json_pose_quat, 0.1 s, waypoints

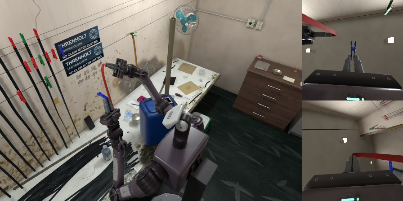R 572 -27 1102, 7 79 61, -16 62 -77, 2. L 451 112 1007, 34 -15 93, -15 96 22, 10. Base. Camera -182 538 1706, 45 -57 -69, -78 -63 1
{"right": {"position": [0.572, -0.027, 1.102], "rotation": [0.897, -0.433, 0.069, 0.058], "gripper": 0.002}, "left": {"position": [0.451, 0.112, 1.007], "rotation": [0.977, 0.094, 0.166, 0.093], "gripper": 0.010}, "base": [0.000, 0.000, 0.000]}

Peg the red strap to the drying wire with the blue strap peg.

{"right": {"position": [0.586, -0.037, 1.106], "rotation": [0.895, -0.437, 0.066, 0.056], "gripper": 0.000}, "left": {"position": [0.474, 0.048, 1.052], "rotation": [0.964, 0.166, 0.189, 0.082], "gripper": 0.007}, "base": [0.000, -0.001, 0.001]}
